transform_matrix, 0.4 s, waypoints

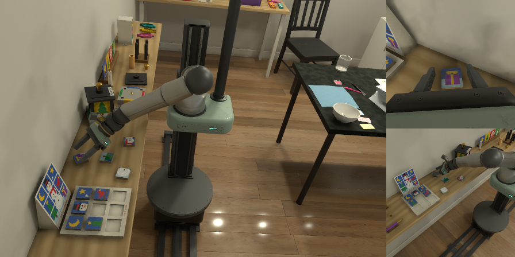R 407 -435 883, 44 -69 -57, -84 -54 0, 66. Base. Camera 1343 -91 1799, -78 7 -63, 1 100 10
matrix: 0.305 -0.842 0.444 0.407 -0.478 -0.539 -0.694 -0.435 0.824 -0.001 -0.567 0.883; gripper: 0.066
base: 0.000 0.000 0.000

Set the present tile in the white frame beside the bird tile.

matrix: 0.306 -0.842 0.444 0.407 -0.478 -0.539 -0.694 -0.435 0.824 0.000 -0.567 0.863
